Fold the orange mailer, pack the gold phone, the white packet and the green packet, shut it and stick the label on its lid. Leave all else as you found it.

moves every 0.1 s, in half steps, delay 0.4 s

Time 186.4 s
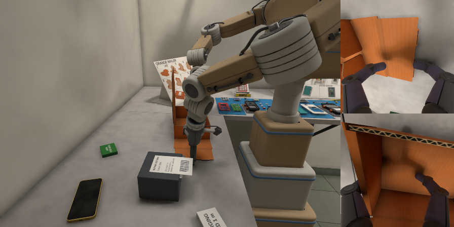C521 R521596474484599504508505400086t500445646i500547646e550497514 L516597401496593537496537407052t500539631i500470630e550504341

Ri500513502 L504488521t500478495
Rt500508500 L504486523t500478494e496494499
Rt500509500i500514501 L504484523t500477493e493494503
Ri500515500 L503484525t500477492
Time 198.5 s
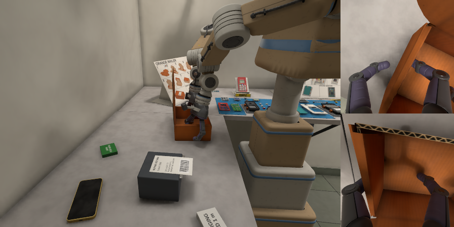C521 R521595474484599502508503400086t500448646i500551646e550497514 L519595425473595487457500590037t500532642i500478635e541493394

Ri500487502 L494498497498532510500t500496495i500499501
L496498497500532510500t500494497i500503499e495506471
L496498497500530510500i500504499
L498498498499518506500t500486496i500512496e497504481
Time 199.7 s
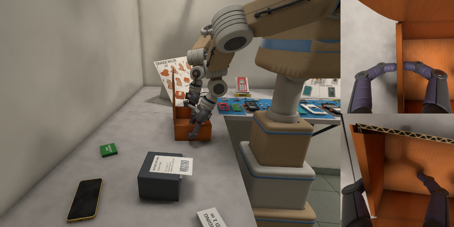C521 R521595474484599502508504400087t500448646i500552647e550497514 L516595426457590501501500600008t500518629i500493625e539494386

L502492500512502500500
L504492501518504499500e492500446
L502492500520504500500e496510434
L502494500516502501500
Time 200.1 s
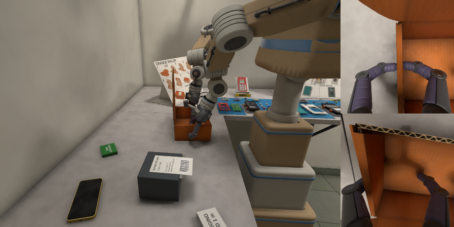C521 R521595474484599502508504400087t500448646i500552647e550497514 L516595426457590501502499600007t500517630i500493626e539494386

L502494500506500501500
L502496502487498502500
L502498502475494501500
Ri500488501 L502498502482494501500
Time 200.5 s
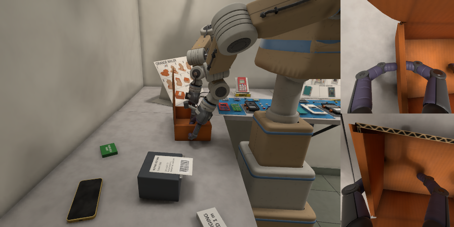C521 R521595474484599502508503400086t500448646i500551647e550497514 L517595426457589513504488599007t500517631i500493627e538495377

hold
L502498500
L502498500500500500500
L502500500i500513492
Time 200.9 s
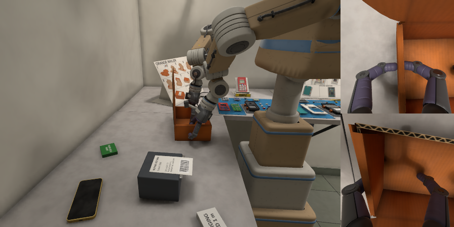C521 R521595474484599502508504400086t500448646i500551647e550497514 L517595426456590503502498600006t500516630i500493627e539496382

L502514500500500502500t500488492i500511494
Ri500488502 L504530503499500506500t500490493i500510495
L504534503498500510500t500492496i500509497
L504532501497500516500t500494498i500509496
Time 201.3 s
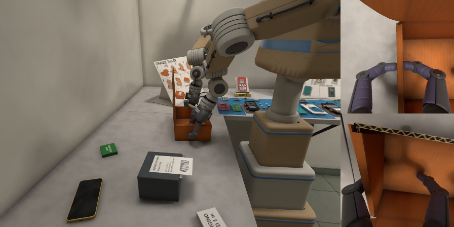C521 R521595474484599502508504400086t500448646i500551646e550497514 L517595426457590501501499600006t500516630i500493627e540496384

Ri500488502 L504524501496498520500t500495499
L504516501498498524500e522538514
Ri500488502 L504514501497498528500i500508497e526548511
L504516501496498532500e531552518
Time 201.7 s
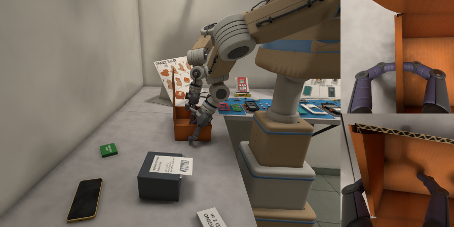C521 R521595474484599502508504400087t500448646i500552646e550497514 L516599426451587500501500600005t500514627i500492627e541499386

L506518501495498526500t500493498i500509496
L508520500
Lt500492497i500510495
Ri500489501
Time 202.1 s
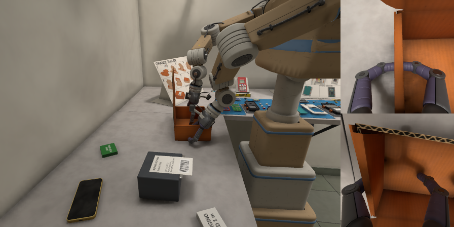C521 R521595474484599502508504400087t500448646i500551647e550497514 L516600426440580499501502600005t500514628i500493628e544505387

L506514499495498507500
L506506499495498495500t500495497i500508496
L504502499492496488500t500498499i500503499
L504498499488494486500t500501500i500499500
Ri500489502 L506494501486494487500t500503500i500497500
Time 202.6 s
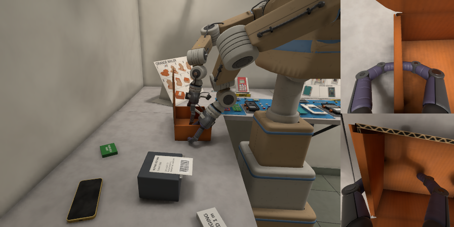C521 R521595474484599502508504400086t500448646i500551647e550497514 L516599426439579499501502600004t500513629i500492629e544506387

Ri500489502 L504490501486496489500t500505500i500495500
L502486500487496492500t500510501i500487500
L502484500489496492500t500509501i500488501
L502488500t500503500i500492501
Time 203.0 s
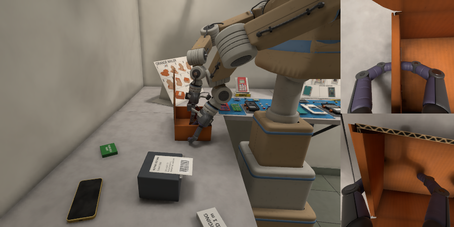C521 R521596474484599502508504400087t500448646i500552646e550497514 L516599426448585495500506600005t500514629i500492629e544505388

Lt500499500
hold
hold
Ri500489503
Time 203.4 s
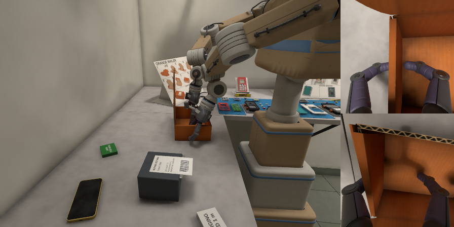C521 R521595474484599502508504400087t500448646i500552646e550497514 L517598426455588485498515599025t500523630i500482630e545504393

hold
L502482502503500496500t500501500i500498501
Ri500489502 L503452505510502492500
L507428503517504485500i500499500
L512418500522504480500e464434434
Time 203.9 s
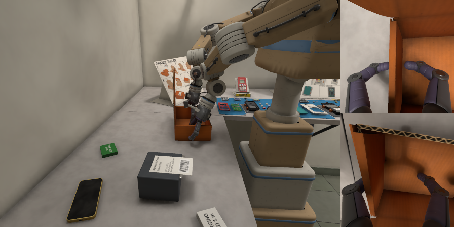C521 R521595474484599502508504400087t500448646i500552646e550497514 L517597426456588485497516599026t500522630i500479630e545503394

L524432513523502474500e474440446
Ri500489501 L540460536522500472500
L539488540517500477500
Ri500490501 L522512524508500487500
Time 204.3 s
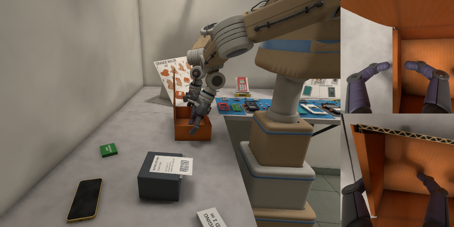C521 R521595474484599502508503400087t500448646i500552647e550497514 L517589427461592491500509600029t500523630i500478631e541497388

L509526508
L510534500
L511528498
L512524502i500497505
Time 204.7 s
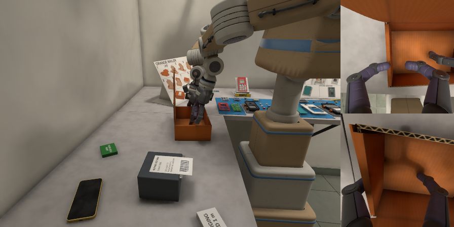C521 R521595474484599502508504400086t500448646i500551647e550497514 L524580433477597506501494600028t500523630i500478630e538490381

R504488511 L509510504i500495508
R502448511 L505494505i500494510
R501422504504492501500i500498500 L499476504i500492511
R511432504500478502500i500506499 L498464500i500493509
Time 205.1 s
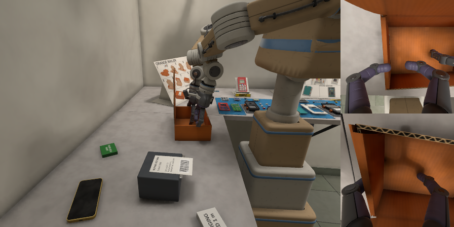C521 R521595474484599502508504400087t500448646i500551646e550497514 L525584433479597506501494600025t500523630i500481624e538493381

R517450505497470504500i500509499 L504458491506496501500i500498502
R514470503497478504500 L506470489506494501500i500502497
Li500504496
hold
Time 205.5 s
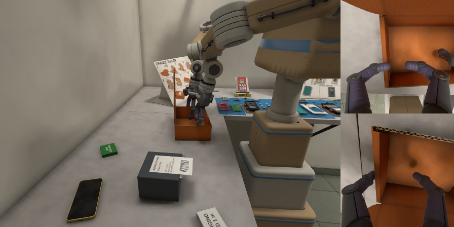C521 R521587476484599504510506401078t500448646i500543648e549492516 L525582434480598506501494600029t500523630i500477632e538492381

R502498500500500500500
R504494501500496500500 L505492495502498500500
R508488501498492502500 L506486489504494501500
R508484500498488502500 L507484483506492499500
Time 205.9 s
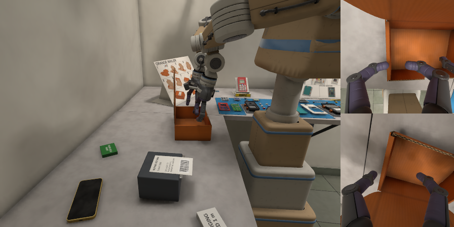C521 R523580476482598500525504403086t500448646i500551647e548488522 L525577432479597509498491600030t500523630i500476632e537489377

R508484500498486502500 L507484483506492499500
R512478502498482502500 L509478475510488500500e499488461
R515468505493472503500 L513468466514482501500e498474445
R517460505493466503500 L515468466514482501500e500474445
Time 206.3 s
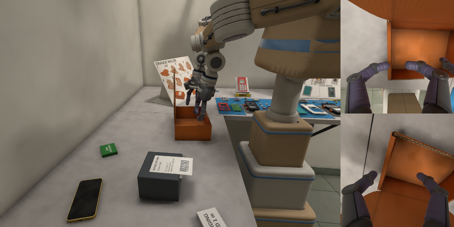C521 R524579476481598499528504404087t500448646i500551647e548487523 L525575431478597510496489599029t500523630i500477631e537488376

R519456506493464503500 L513476474510486500500
R515460505493468503500 L508488487504492499500
R513466505493472503500
R511472504494478501500
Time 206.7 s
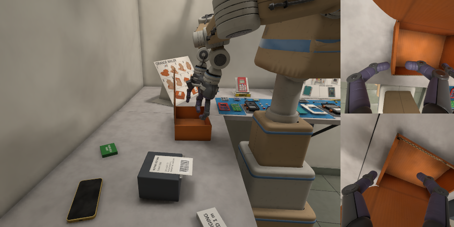C521 R526575477480598493541502409087t500448646i500551647e549484529 L527571426477596515487482597029t500523630i500477631e536485367

R509478504496482501500
R508486501498490502500
hold
hold
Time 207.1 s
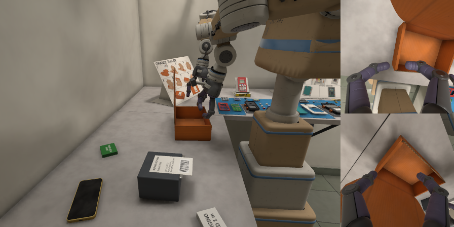C521 R529567477481597484562499422087t500448646i500551647e551479537 L528568423476595518480477595029t500523630i500477631e537483361

hold
hold
hold
R502498498 L502498498
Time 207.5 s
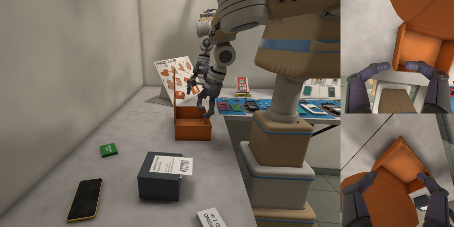C521 R530564478482596480568498427087t500448646i500551647e552478541 L528568423476596518480477595029t500523630i500477631e537483361

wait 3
Lt500503504i500497503
Lt500513511i500484512
Lt500533517i500465517
Lt500543512i500455512
Lt500536505i500468505
Lt500521499i500480499
hold
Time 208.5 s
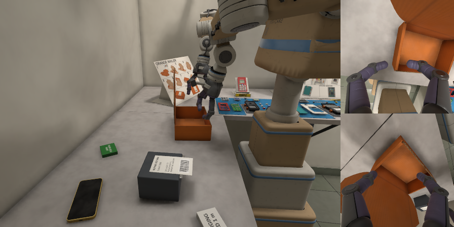C521 R530564478482596480568498427087t500448646i500551647e552478541 L528568423476596518480477595045t500531638i500469639e537483361

Li500496499
hold
Rt500498500i500502500
Rt500492502i500509501
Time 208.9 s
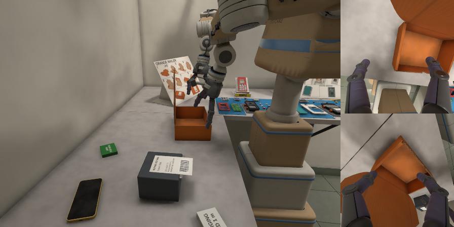C521 R530564478482596480568498427087t500448646i500551647e552478541 L528568423476596518480477595126t500573647i500428647e537483361

Rt500484502i500516501
Rt500481500i500519500
Ri500514499
Rt500492498
Rt500497499
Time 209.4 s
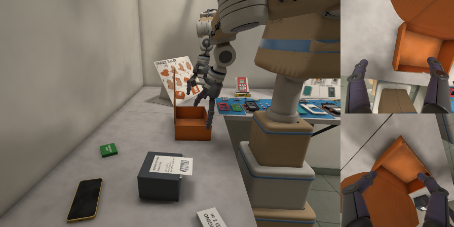C521 R530564478482596480568498427092t500445646i500554647e552478541 L528568423476596518480477595126t500574646i500426647e537483361

Rt500499500
hold
Rt500501500 L505496493503488496500
L509494483507474493500
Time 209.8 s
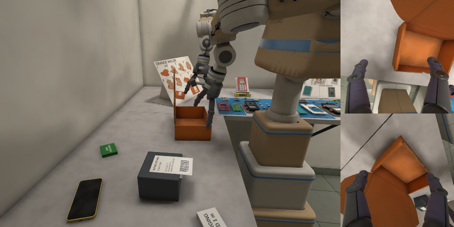C521 R530564478482596480568498427126t500426647i500573647e552478541 L528568423476596518480477595126t500574646i500426647e537483361

L515494472512456490500
L519494463515440487500
L522492461515434485500e507488463
L522492459515432485500e507482461
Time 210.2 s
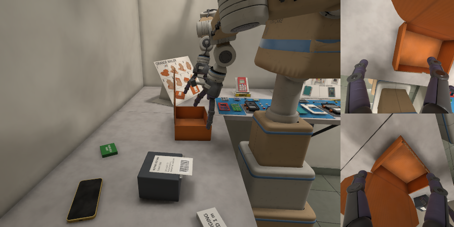C521 R530564478482596480568498427126t500425646i500574647e552478541 L529568422477596518477477595126t500574646i500426647e537483361

L522492461515432485500e510490457
L520492461515432485500
L520492459517430483500
L522492459517432483500
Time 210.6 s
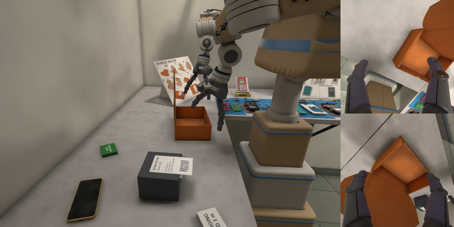C521 R530564477482596480568498427126t500426646i500574647e552478541 L532567415478596519440472575126t500574646i500426647e539483353

L522494459516432483500
R502498500 L522494459515432485500
L519492463515438487500
L518492469513446486500
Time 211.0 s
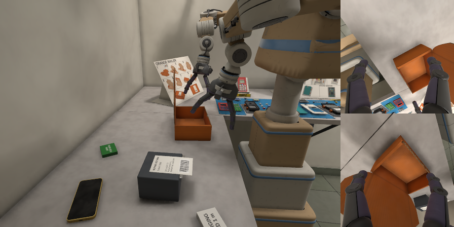C521 R530564478482596480568498427126t500426646i500574647e552478541 L536566406480596520409474532126t500574646i500426647e542482343

L515494474510454488500
L512496482508466491500
L508496489505480495500
L505496497500492498500
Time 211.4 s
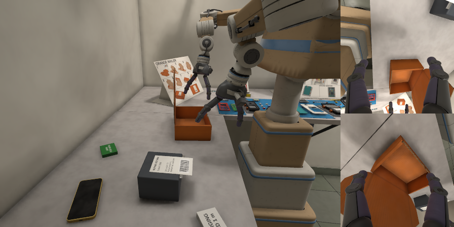C521 R530564477482596480568498427126t500426646i500574647e552478541 L540565398480596522403484482126t500574646i500426647e548483332

hold
L502498502
hold
B500503495
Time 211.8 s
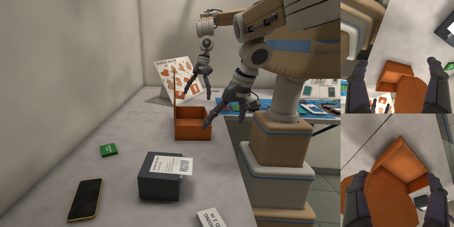C521 R530564477482596480568498427126t500426646i500574647e552478541 L542564393481596523410493457126t500574646i500426647e552483327

B501509483
B503518468
B504526454
B505532444
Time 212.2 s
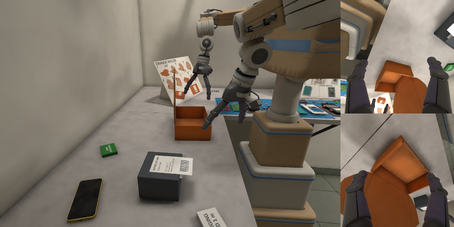C521 R530564477482596480568498427126t500426646i500574647e552478541 L542564393481596522411493456126t500574646i500426647e552483327

B506537435
B507541428
B507541427
B507540429
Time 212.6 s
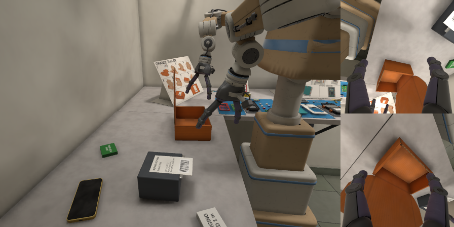C521 R532564479480596482562498421126t500426646i500574647e559478539 L537564394483596523407492464126t500574646i500426647e541483327

B506536435
B505531444
B504526455
B502519468
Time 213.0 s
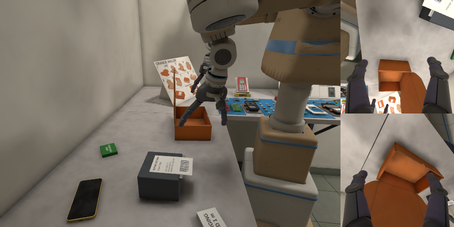C521 R536564479477596486544498410126t500426646i500574647e575478533 L524564395488596527402493484126t500574646i500426647e514483329

B501509483
hold
hold
hold
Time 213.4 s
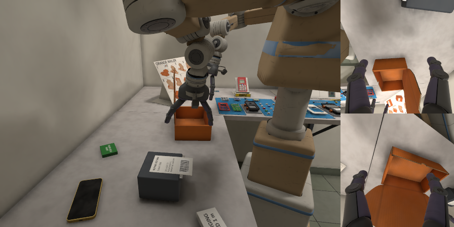C521 R540564479475596490528498404126t500426646i500574647e588478526 L513564398493596528400493501126t500574646i500426647e492483335

hold
L497498495t500499500i500501500
L479498484498498500500t500488500i500512500
L455498469494496499500
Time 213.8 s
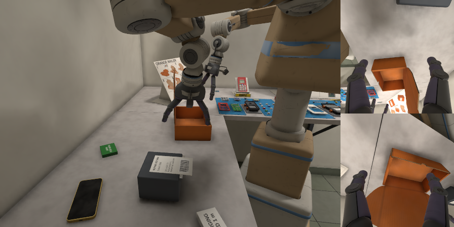C521 R541564479474596491525498403126t500426646i500574647e590478525 L512564399494596528400493504126t500574646i500426647e489483337

L428500450493494497500t500489499i500510499
L408502438491492496500t500493499i500510499
L401502430489490496500t500494500i500510500
L397502430489490496500t500495500i500505500
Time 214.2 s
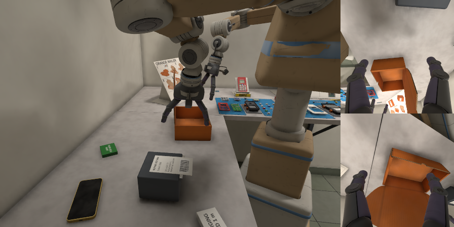C521 R540564479474596491526498403126t500426646i500574647e590478524 L510564398494596528400493503125t500571647i500429647e489483334

L399508432488490498500t500494500i500504500
L402516435488490498500t500502501i500506501
L404526435488490498500t500491501i500524499e493500513
R504498501 L406534435488492498500t500498500i500501500e484502532
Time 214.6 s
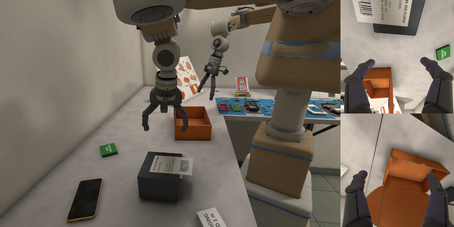C521 R540564479474596491526498403126t500426646i500574647e590478524 L491565385496598521400496498098t500558646i500444647e494480320

L406538437488492500500t500491500i500508500
L406540437488490500500t500502499i500489500
L417538444488492500500
L430532452488494500500
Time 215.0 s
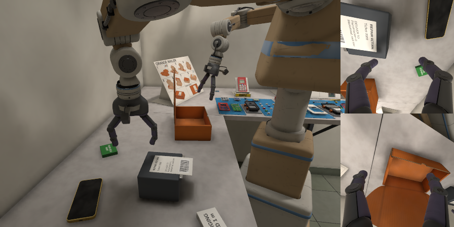C521 R540564479474596491526498403126t500426646i500574647e590478525 L470570370498599513400500491086t500555647i500453647e495479318

L444526463489494502500
L460518474493496503500
L478508488495498503500
hold
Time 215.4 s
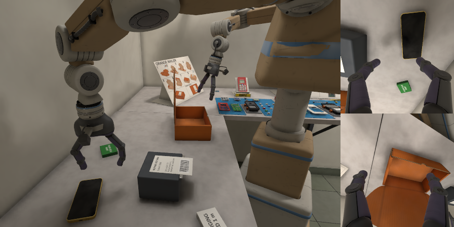C521 R540564479474596491526498403126t500426646i500574647e590478525 L450578357501600505401501485082t500551646i500452647e491482328

L504496501
hold
hold
hold
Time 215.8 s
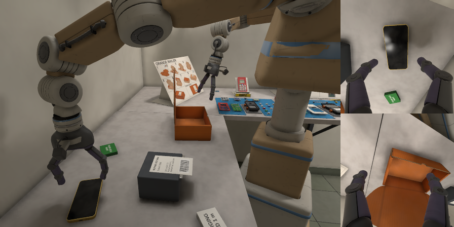C521 R540564479474596491526498403126t500426646i500574647e590478525 L440583350501600501402501482086t500552646i500449647e489488342

hold
L508494501
L509492504
hold
hold
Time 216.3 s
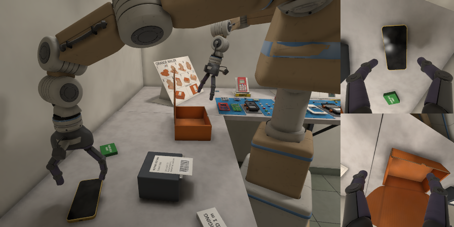C521 R540564479474596491526498403126t500426646i500574647e590478525 L440583350500600500402500482086t500552646i500449647e489488342

L509522494500498500500
L510548490
L510560490500498500500
L507556493
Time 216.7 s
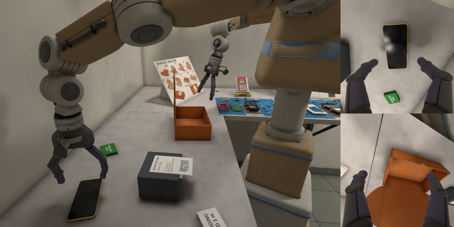C521 R540564479474596491526498403126t500426646i500574647e590478525 L440582351500600500402500482086t500552646i500449647e489487341

L506538499
L506520503
hold
L506504501
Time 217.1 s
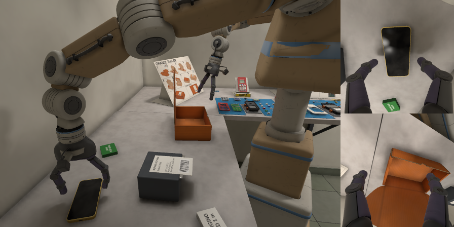C521 R540564479474596491526498403126t500426646i500574647e590478525 L441591349501600500402501480086t500552646i500449647e490494346

Li500499500
hold
hold
L506502501i500499501
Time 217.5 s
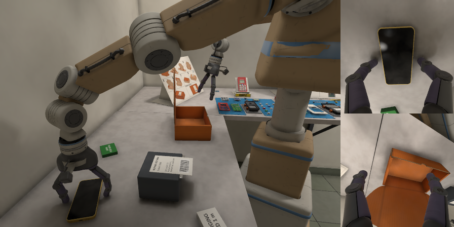C521 R541564479474596491526498403126t500426646i500574647e590478525 L441597349501600500402501480087t500553646i500449646e492501352

L508500501t500494500i500507501
Lt500488500i500514501
hold
Lt500491500i500513500
Lt500494500i500511500
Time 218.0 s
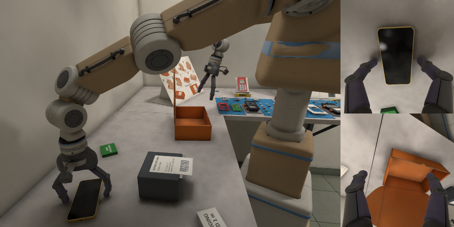C521 R541564479474596491526498403126t500426646i500574647e590478525 L441597349500600500402500480087t500552646i500448646e492501352

Lt500508500i500505500
Li500505500
hold
Li500505501
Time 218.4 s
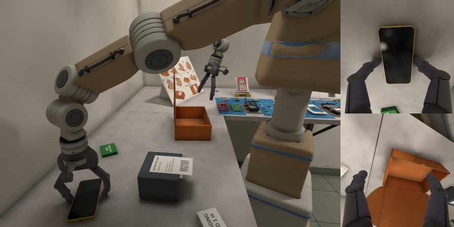C521 R541564479474596491526498403126t500426646i500574647e590478525 L441597349501600500402501480070t500542646i500456646e492501352

Lt500498500i500502500
Lt500493500i500507500
Lt500490500i500512499
Lt500489500i500515499
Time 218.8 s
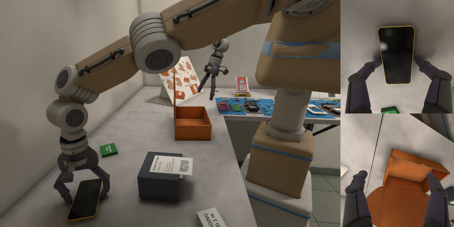C521 R541564479474596491526498403126t500426646i500574647e590478525 L442597349501600500402501480074t500550646i500459646e492501352

hold
Lt500489500i500514499
L507502497t500489499
hold
L507494497
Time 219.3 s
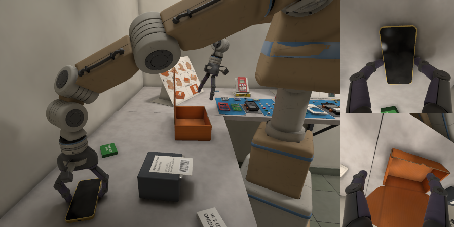C521 R541564479474596491526498403126t500426646i500574647e590478525 L441597349500600500402500480064t500544646i500463646e492501352

L507480497
L507454497
L508430500500500500500i500515497
L508418501
L508418501
